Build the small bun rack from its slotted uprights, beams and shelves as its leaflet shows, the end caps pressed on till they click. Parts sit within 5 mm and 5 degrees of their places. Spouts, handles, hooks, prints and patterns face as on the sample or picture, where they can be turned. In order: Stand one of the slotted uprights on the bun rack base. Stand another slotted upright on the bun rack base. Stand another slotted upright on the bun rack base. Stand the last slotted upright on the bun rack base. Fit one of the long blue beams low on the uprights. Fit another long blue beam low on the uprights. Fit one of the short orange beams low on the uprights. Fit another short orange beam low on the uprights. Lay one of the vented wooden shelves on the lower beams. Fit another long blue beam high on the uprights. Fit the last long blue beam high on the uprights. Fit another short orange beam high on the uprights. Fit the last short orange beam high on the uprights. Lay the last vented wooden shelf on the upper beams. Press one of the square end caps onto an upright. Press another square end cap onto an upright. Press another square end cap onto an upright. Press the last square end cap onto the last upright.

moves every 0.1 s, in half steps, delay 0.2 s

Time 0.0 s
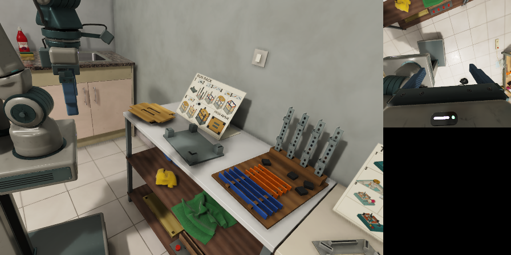C528 R440556366500600500544500410110e358491401

hold
R500494500
R500482500e500482500
R500464500e500464500
R500452500e500454500
R500448500e500456500
R500450500e500456500
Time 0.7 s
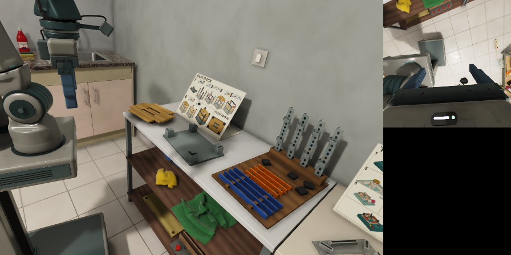C528 R440548366500600500544500410110e358486401

R500454500e500456500
R500460500e500456500
R500470500e502456500
R500486500e502472500
hold
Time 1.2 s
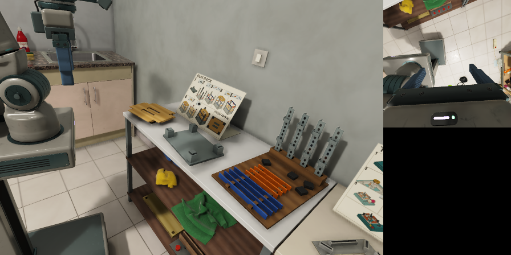C528 R439537366500600500544500410110e358474401

hold
hold
hold
B499500499
B495500492
B488500477
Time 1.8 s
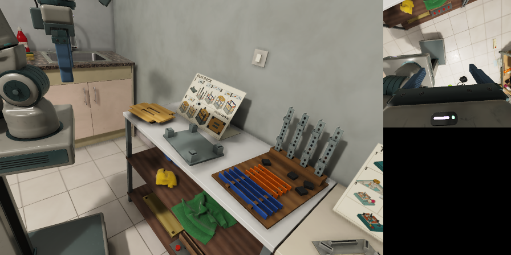C528 R439537366500600500544500410110e358473401

B479501459
B471502444
R497498497 B464502435
B461502430
R498500498 B459503427
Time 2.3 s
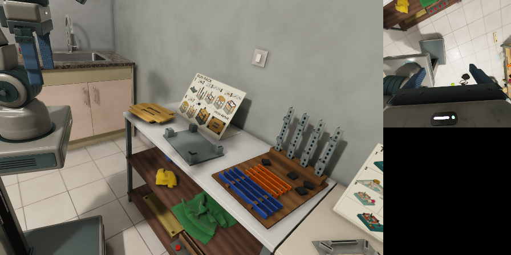C528 R425537353500600500532500405110e347473397

B460503426
B463502433
B469502444
B476501457
R504500501 B485501471
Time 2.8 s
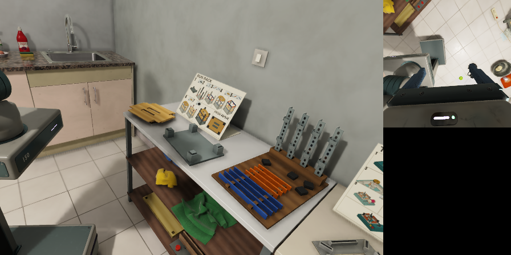C528 R390537333500600500508500400110e326473395

B494501488
R505500503 B505500491
B517500484
B530500467
B541499452
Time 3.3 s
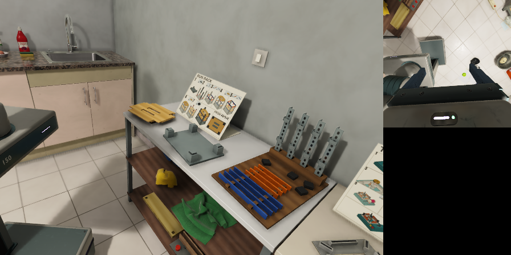C528 R382537328501600500499500400110e325473396

B550498439
R502500498 B558496431
B564496425
B567495422
B568495422
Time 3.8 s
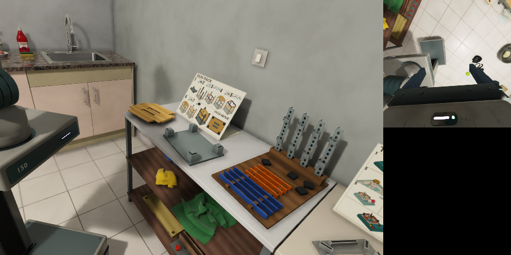C528 R393537317500600500478500402110e351473394

R498500498 B567495423
B564495428
B558496435
R498500500 B550496444
B540497457
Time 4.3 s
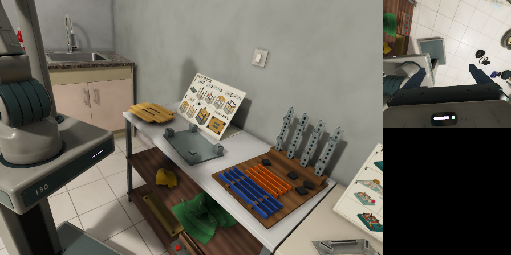C528 R403537299500600500453500412110e383473385

B529498469
B517499485
R500500502 B507499497
B503499506
B505499515
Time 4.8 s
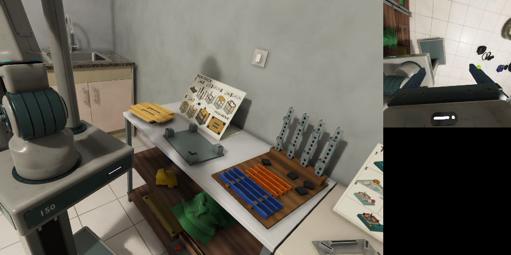C528 R406537291500600500444500417110e395473379

B509499524
B514499534
B517500544
B520500553
B523500562
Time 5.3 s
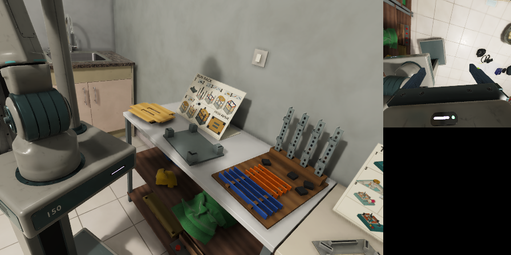C528 R416537289500600500450500413110e399473376

B526501568
R502500500 B528501577
B530502583
R502498502 B532502587
B533503591
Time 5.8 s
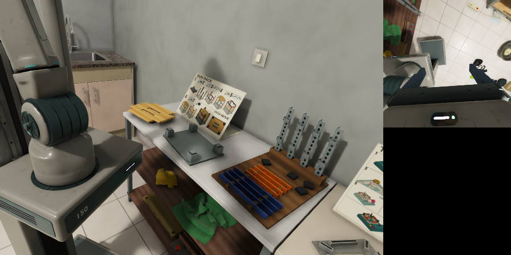C528 R445537288500600500470500405110e411473369

B534503593
B535503594
B535504593
B535504592
B534504590
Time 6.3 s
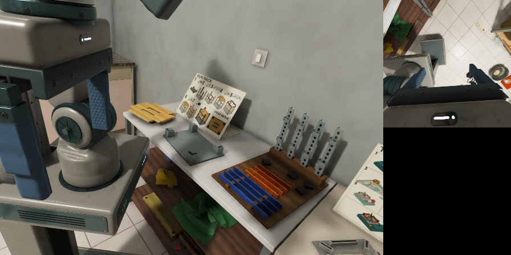C528 R490537300500600500504500400110e429473364

B533504584
B532503581
B531503575
B528503569
B525503563
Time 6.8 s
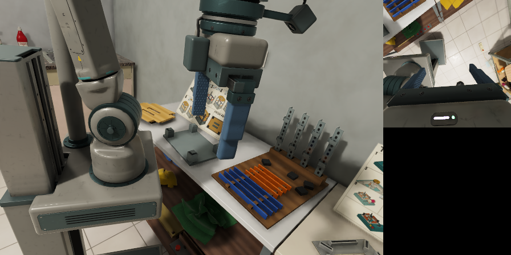C528 R521537320500600500531500405110e447473366

R498500498 B522502554
B520502546
B517502539
B513502531
B509501522
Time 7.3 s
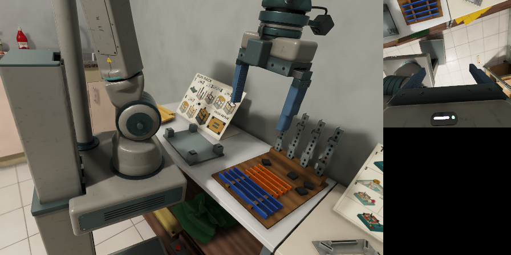C528 R542537342500600500551500414110e458473369

R498500498 B505501513
hold
R500500498
hold
hold
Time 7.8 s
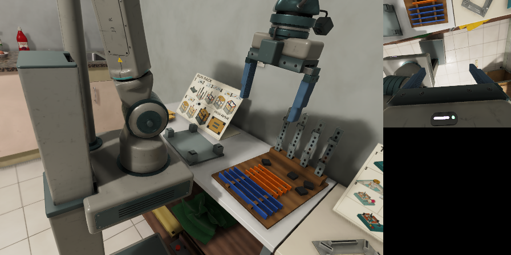C528 R546537347500600500555500416110e460473371

R502500502 B500500500
R512504509
R528510516502500498460
R557522506502500498460
R577532488502500498460
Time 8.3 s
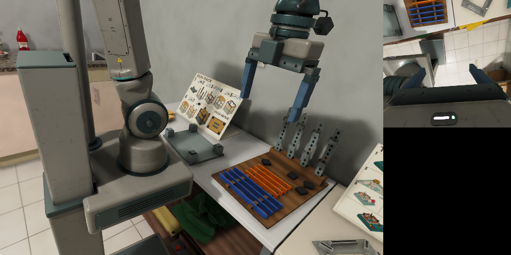C528 R547538347500600500555500416110e463473371

R595538474503500497460
R602540469503500495460
R606538472503500495485
R609538485503500493500
R609534510
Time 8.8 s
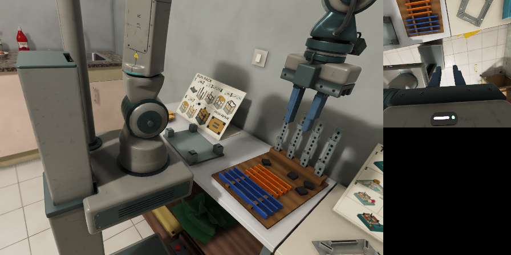C528 R572548343503600503555501417023e494472383

R604530534501500496500
R595524558503500493500
R588520578
R574512592503498493500
R566508600503498495500
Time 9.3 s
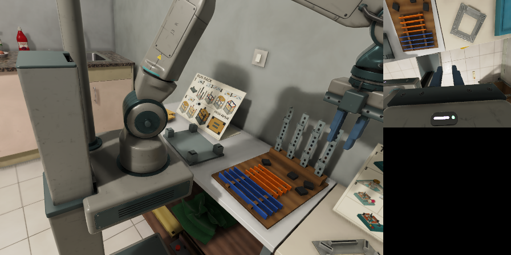C528 R596555351507600505555500417023e517479391

R557506604503500495500
R549506608503500495500
R543504609503500495500
R539504610503500495500
R538504612503500495500
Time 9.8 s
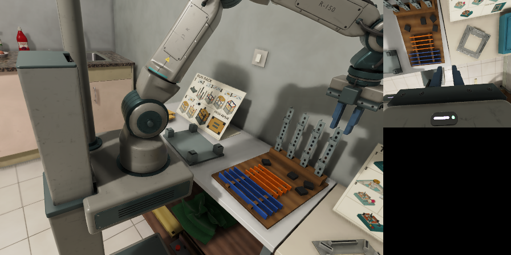C528 R611557378510599507556500417023e522483399

R536502615503498495500e510516543
R532502614503498495500e510518545
R530502614503500495500e510518543
R528504615505500495500e509520541
R526504613505500495500
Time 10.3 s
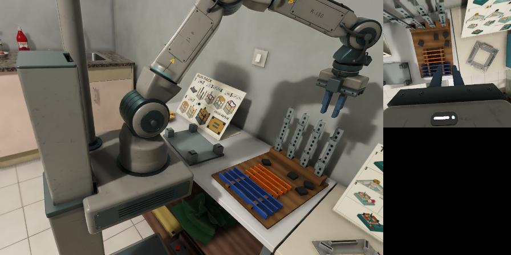C528 R621558411515598510556500417023e525487410

R524504615503500495500
R524506615503500495500
R522508616503498495500
R522510614503498495500
R520514616503500495500
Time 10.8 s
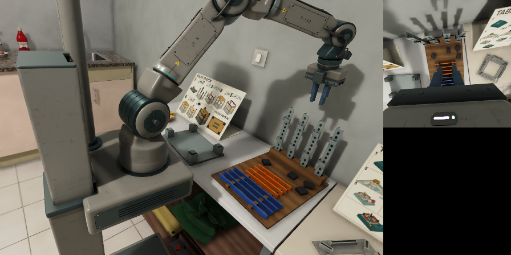C528 R626560438518598512556500417023e528494421

R518518617503500495500
R518528613
R516536605
R513548585
R508552560
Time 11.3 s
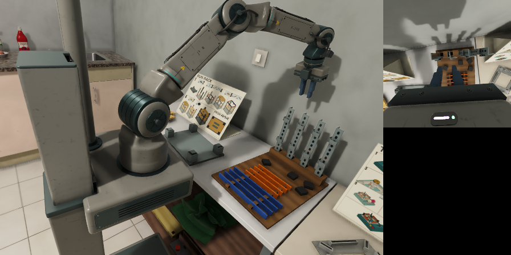C528 R631566470520597514557500418023e535507433

R503546530502500498500
R502536510
R500522500
R500508500
hold
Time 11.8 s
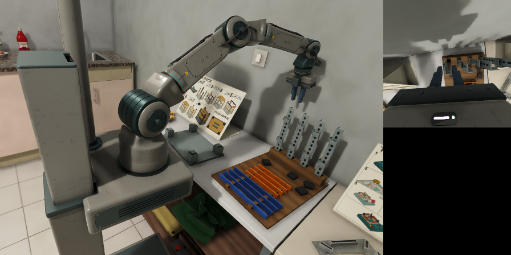C528 R632576479521597515557500418023e537513437

hold
hold
hold
R497512503e496504509
R491526506e492504512
R490538509e492504512
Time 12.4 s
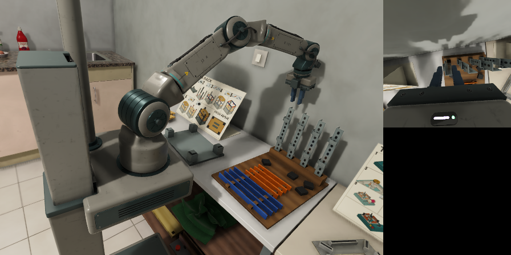C528 R632577479521597515557500418023e537513438

R493536504e496504509
R496534501e499504506
R498530500e501506506
R500524500e503506503
R500518500500498502500e502506502
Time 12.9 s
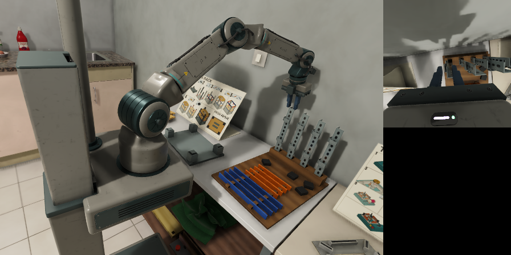C528 R630586480521597515557500418023e536515440

hold
R500502500
hold
R500500500500500500476
R500500500
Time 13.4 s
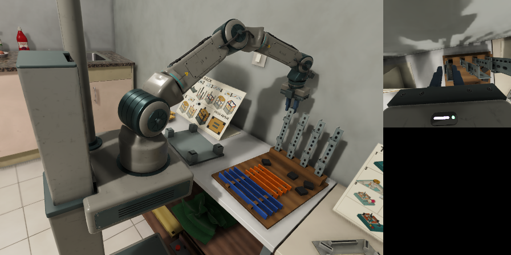C528 R630589480520597515558501418023e536515440

hold
hold
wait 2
R500482500
R500462500
R500440498502502498500
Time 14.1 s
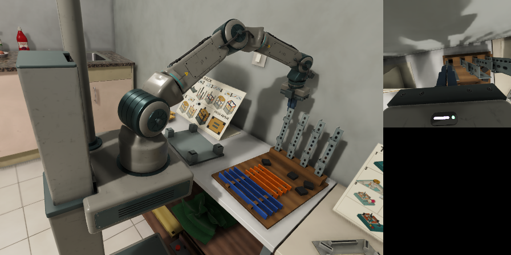C528 R630587480520597515558501418002e536515440

R498428498502506498500
R483418506500518500500
R464418514500530500500
R440428524500536500500
R420440528500540500500
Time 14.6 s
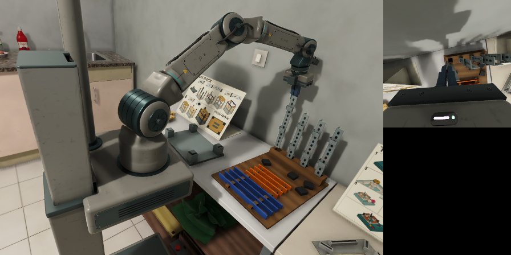C528 R626570481522597513548501412002e531509439

R409454533500540500500
R403462534500540500500e414470528
R401472535500542500500e416476527
R400478537500542502500e419482523
R400482537498540502500
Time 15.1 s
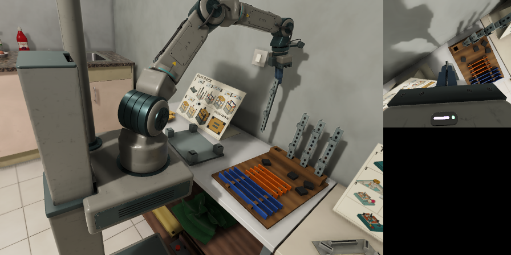C528 R603558490526597504513501401002e510500445

R400484537498540500500
R400488537500542500500
R398492538500542500500
R398496538500542500500
R398500540500540500500
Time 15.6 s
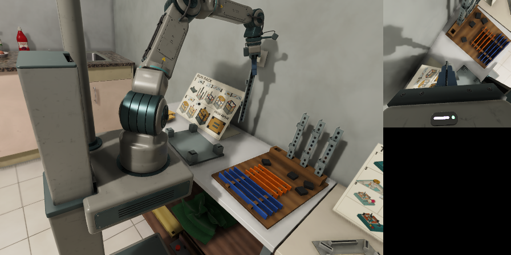C528 R577554499525597494477500403002e491497449

R396502540500540502500
R398506538500542502500
R398512538500542502500e444520523
R398518538500542500500e446524523
R400528537500540500500e450528522
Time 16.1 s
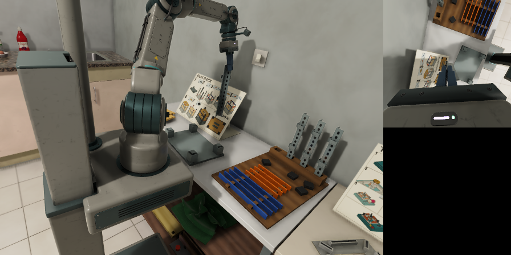C528 R547556510520597485440500420002e476500454

R407540534500540500500e455530520
R426550527500536500500
R445556521500532500500
R470552511500524502500
R489540505500514502500
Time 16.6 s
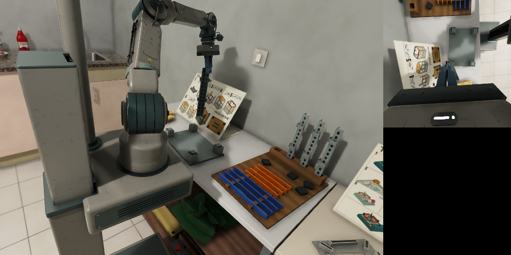C528 R528567517515597480419500441002e465508459

R500522500500506500500
hold
hold
hold
hold
hold
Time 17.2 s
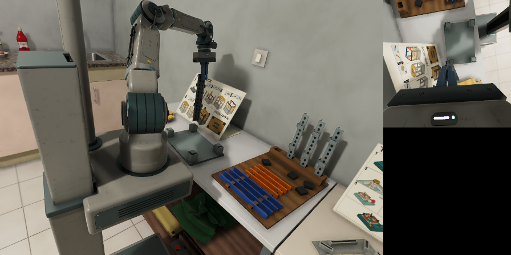C528 R527573518514597479415500447002e464510461

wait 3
R494504501
R491510504
R491516504
R495518503
R498516500
R498514500
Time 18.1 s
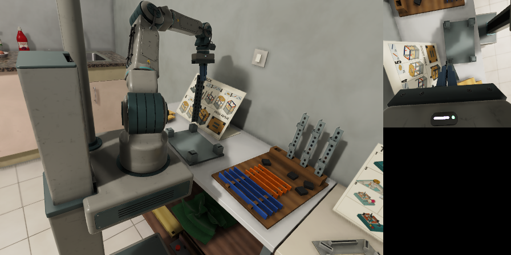C528 R525576518514597479415500447002e463511461

R498512500
R500508500
R502504498
hold
hold
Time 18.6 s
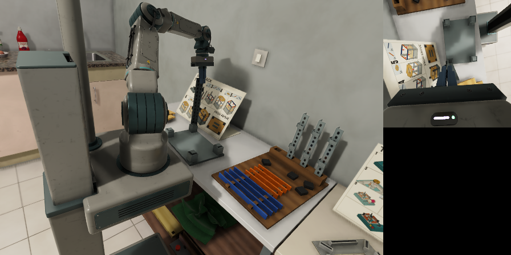C528 R525578518513597479415500447002e463512461

R500502500
R500504500
R502512500
R502522500
R504536501
R504548501
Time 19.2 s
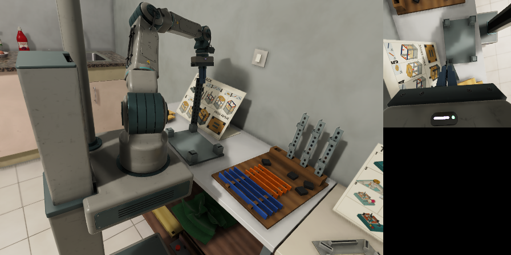C528 R525578518513597479415500447002e463512462

R502558502498498502500
R505558503
R502552502
R502548500
hold
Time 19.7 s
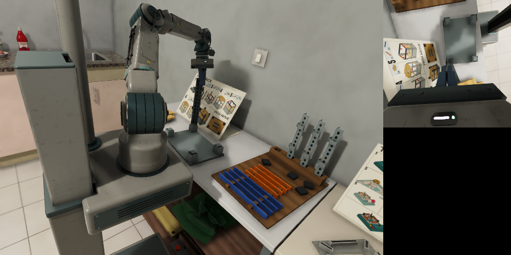C528 R525582519513597479416500446003e464513463

hold
hold
R502528500
R500518500498500498500
R500504500
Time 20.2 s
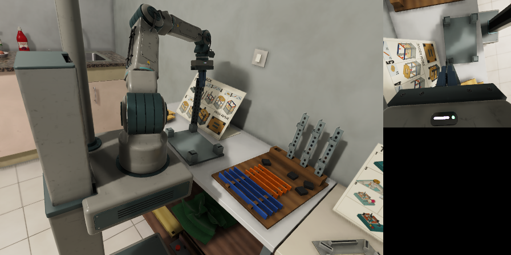C528 R525583519513597480416500446003e463513463

R498488500
R498474498
R499466496500498498500e495492497
R499472496
R498482498
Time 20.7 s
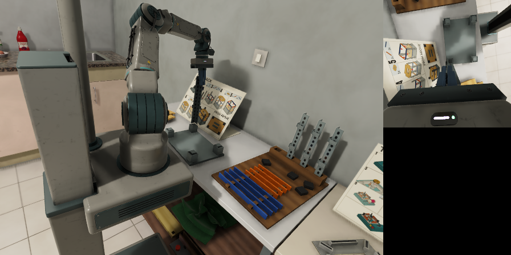C528 R525578518514597479416500446003e463512461

R500490498
hold
hold
hold
hold
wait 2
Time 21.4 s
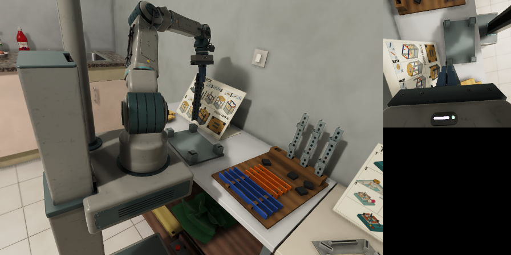C528 R524576518514597479416500445003e462511461

R498506500
R496514501
R496520501
R498522500
R500520500
R500518500
R500514500
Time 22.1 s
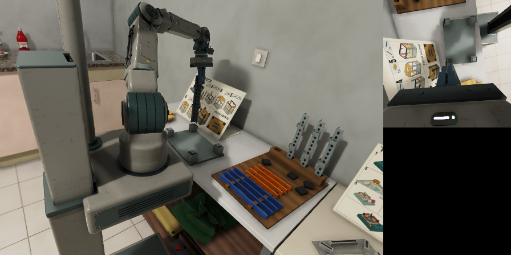C528 R524581518514597479416500445003e461512462

R500510498
hold
hold
R500498500498500500500
hold
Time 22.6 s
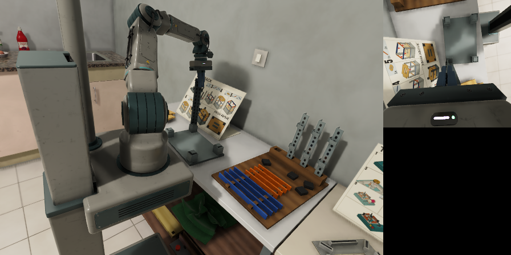C528 R524583518514597479416501445003e461513462

hold
R502510498
R502520498
R502528500
R502530500
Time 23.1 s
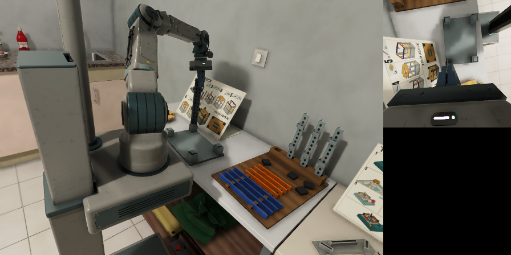C528 R524585518514597479416500446003e461513463

R502526500
R502520498500500500500
R500514498
R500510500
R500504500
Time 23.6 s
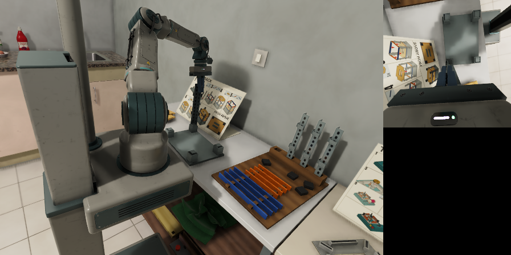C528 R524592518513597479416500446003e461516464

hold
hold
hold
R500500500500500500521
hold
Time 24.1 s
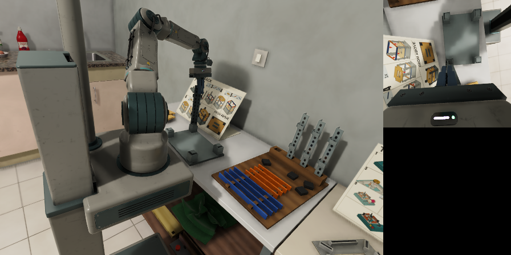C528 R524592519514597479416500446003e461516464

hold
hold
hold
hold
R500478500
R500454500
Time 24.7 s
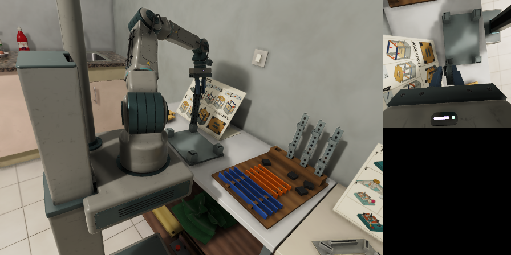C528 R524592519514597479416500446024e461516464

R503432497500496500500
R509424494500490500500e506472482
R528422487500480500500e514468480
R550426476500472500500e524464478
R576438464500466500500e535462475
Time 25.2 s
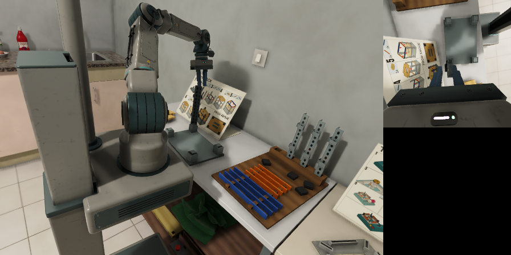C528 R527576518515597480420500439024e463509460

R591452457500464500500e542464476
R598466453500464500500e546468477
R600474453500464500500e548472479
R600480451498462500500
R601482450498462500500
